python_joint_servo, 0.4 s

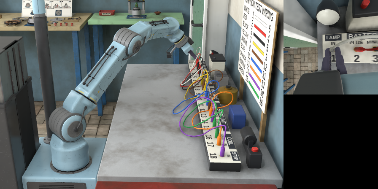R joints -42 44 21 55 -70 71 43, 583 507 59, 65 9 -75, 14 -99 0, 10. Torso joints 276. Base. Camera 412 -1302 597, -5 92 -38, 100 4 -1
arm.servo_j([-0.724, 0.770, 0.373, 0.956, -1.227, 1.231, 0.753])
arm.gripper.move(0.010)
torso.move(0.276)
base.move(0.000, 0.000, 0.000)

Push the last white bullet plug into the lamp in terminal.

arm.servo_j([-0.723, 0.773, 0.373, 0.968, -1.226, 1.221, 0.765])
arm.gripper.move(0.000)
